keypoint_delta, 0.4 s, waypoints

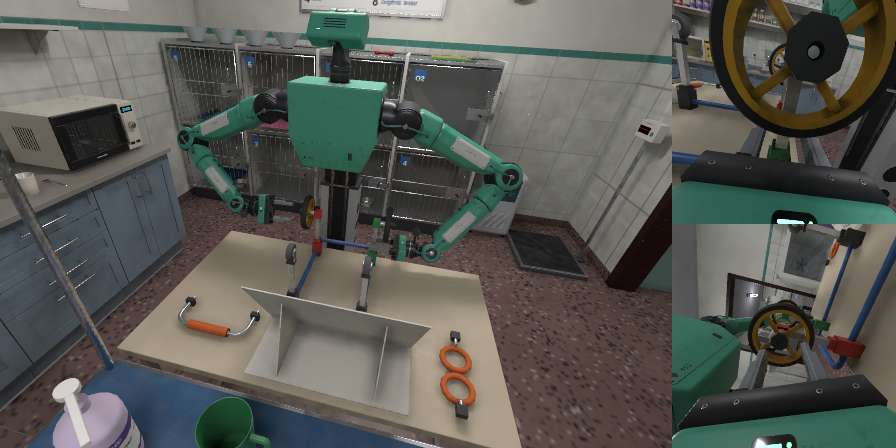R -146 586 1026, 97 -5 -24, -5 91 -40, 49. L 176 665 956, -98 0 21, 21 0 98, 49. Base. Camera 761, 3 52 85, 100 -5 0

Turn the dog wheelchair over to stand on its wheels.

R503520503507517523494483477 L495499501500501499500501499 B500500500
